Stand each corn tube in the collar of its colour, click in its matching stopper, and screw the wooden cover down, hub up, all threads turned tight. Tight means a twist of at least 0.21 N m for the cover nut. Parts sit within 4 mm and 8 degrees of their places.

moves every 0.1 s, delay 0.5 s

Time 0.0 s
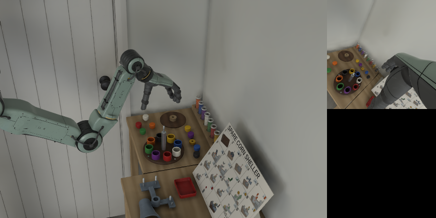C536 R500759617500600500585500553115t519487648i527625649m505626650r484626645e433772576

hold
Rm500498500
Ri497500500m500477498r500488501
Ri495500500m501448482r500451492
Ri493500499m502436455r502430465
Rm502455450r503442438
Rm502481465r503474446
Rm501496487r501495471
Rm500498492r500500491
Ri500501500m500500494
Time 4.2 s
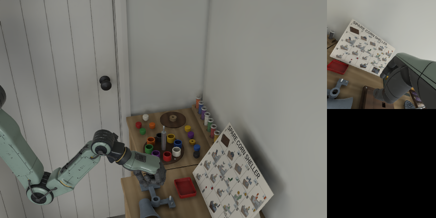C536 R496794543521598500598479500022t520527649i520585650m508552589r486549580e394805542

B500500547
B500500539
R501500499 B500500528
B500500515
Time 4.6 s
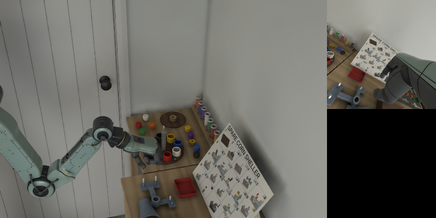C536 R492794570520598504596479517022t520527649i520585650m508552589r486549580e391805550

R501500498 B502500507
B507500511
B516500522
R500501503 B525501535
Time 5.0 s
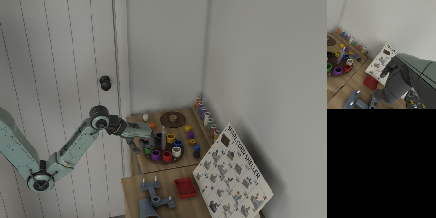C536 R486794589520598506593479529022t520527649i520585650m508552589r486549580e389805556

B531501546
R500501504 B536502552
B539502556
B540502557
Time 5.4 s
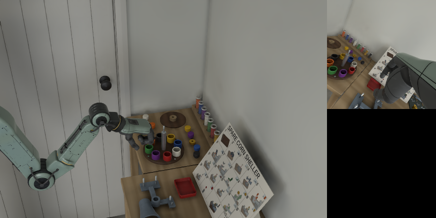C536 R485794596520598508592479533022t520527649i520585650m508552589r486549580e390805561

B538502554
B535502550
B529501542
B522501532
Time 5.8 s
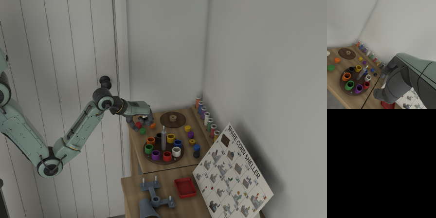C536 R482794632518598510586479547022t520527649i520585650m508552589r486549580e393805581

B514501521
R500499497 B507500508
R501499497 B508500494
B519500482
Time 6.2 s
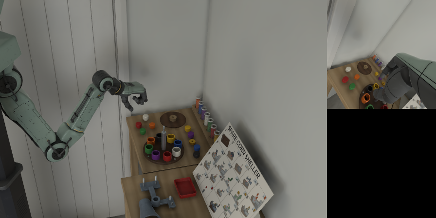C536 R472794668516598512577480561022t520527649i520585650m508552589r486549580e393805601

B533500472
R502503505 B543499463
B549498457
B550498457
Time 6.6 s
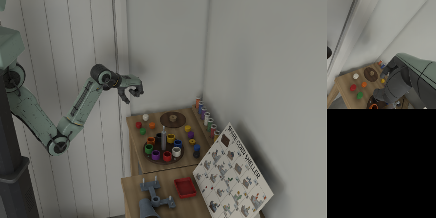C536 R471794673516598513576479562022t520527649i520585650m508552589r486549580e393805607

B545499463
B537499469
B527499477
B514500488
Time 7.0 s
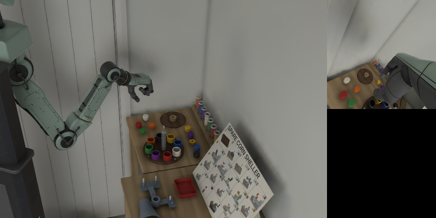C536 R490794679518598511583479552022t520527649i520585650m508552589r486549580e402805620

R498499498
hold
hold
hold
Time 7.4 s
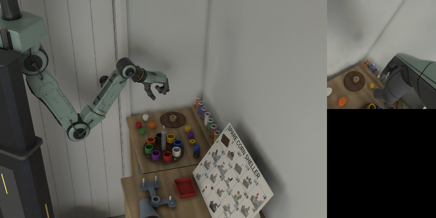C536 R503794682518598509587480545022t520527649i520585650m508552589r486549580e412805632

hold
hold
hold
R510505510499498499500
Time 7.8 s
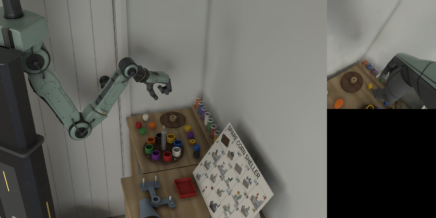C536 R503794681518598510587479545022t520527649i520585650m508552589r486549580e413805633

R522512523499495499500
R530518530498493499500
R534520533498492498500
R535521535498492497500
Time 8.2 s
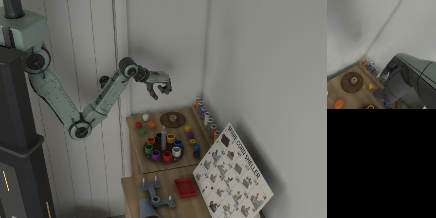C536 R503794681518598510587479545022t520527649i520585650m508552589r486549580e412805633

R535521534499492497500
R535521535499492497500
R535521535499492497500
R533520534499493497500
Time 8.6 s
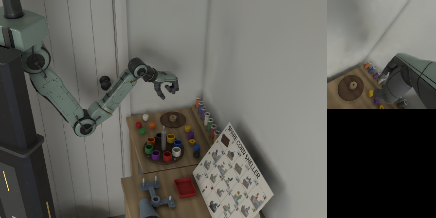C536 R517803695519598508581480555022t520527649i520585650m508552589r486549580e419801637

R532519532499493497500
R529517529499493498500
R526515526499494498500
R524515525499494497500
